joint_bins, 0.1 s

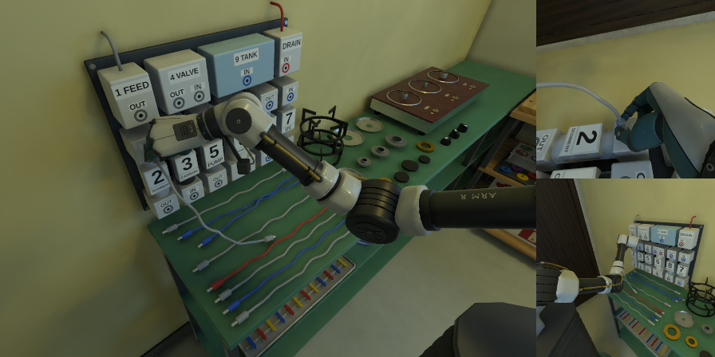R joints 47 18 78 41 -58 -67, 727 -321 1086, 71 -20 -67, 54 77 34, 3, tips 17 34 124, 16 59 125, 7 45 63, -10 43 56, -22 42 51. Torso joints 374. Base. Camera 388 119 1481, 15 -73 -67, -98 -21 1

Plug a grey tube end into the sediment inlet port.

130 129 124 130 129 126 0 128 131 126 129 125 126 128 128 128 128 128 128 128 128 128 128 128 128 128
